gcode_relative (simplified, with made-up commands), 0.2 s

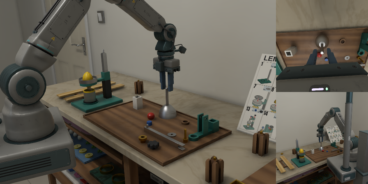R 603 121 134, 0 0 -100, 28 -96 0, 32. Camera 77 -929 486, 34 89 -30, 93 -37 -6

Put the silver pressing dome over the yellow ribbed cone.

G91 G1 X0.4 Y0.2 Z-8.3
